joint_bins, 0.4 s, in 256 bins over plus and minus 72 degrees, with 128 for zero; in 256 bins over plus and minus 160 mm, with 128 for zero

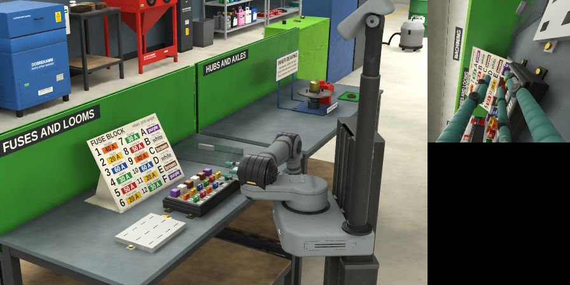R joints 6 111 85 71 62 103 23, 268 -551 908, 84 -55 -4, -49 -71 -51, 40. Torso joints 747. Base. Camera 426 1730 1875, -4 -94 -35, -100 4 0

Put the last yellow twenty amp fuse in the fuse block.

100 141 93 171 149 90 129 0 128 128 128 128
